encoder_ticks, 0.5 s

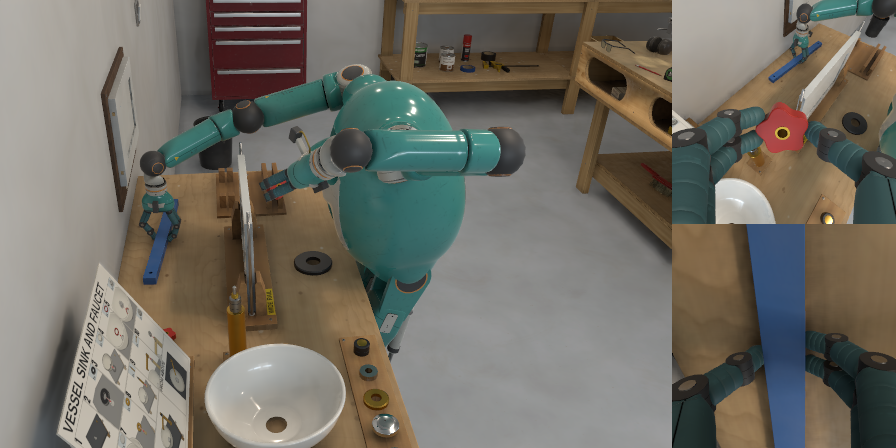R joints 80 23 -80 33 -91 73 32, 606 -163 20, 0 -1 -100, -99 11 0, 28, tips 0 -23 144, 12 22 146, -12 23 146. L joints 82 137 -70 110 -16 70 -157, 309 406 463, 45 -66 -60, -82 -57 0, 34, tips 0 26 145, 12 -24 146, -12 -26 146. Torso joints 484. Base. Camera 419 1564 1069, -16 -84 -51, -98 17 3
2964,2310,1139,2420,1016,2876,2409,28,0,-23,144,12,22,146,-12,23,146,2980,3605,1253,3297,1863,2844,267,34,0,26,145,12,-24,146,-12,-26,146,484,0,0,2048

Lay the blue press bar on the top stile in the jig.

3016,2399,1142,2619,1019,2934,2528,13,0,4,132,12,0,138,-12,2,138,2980,3605,1252,3297,1863,2844,266,19,0,8,139,12,-10,142,-12,-10,141,484,0,0,2048
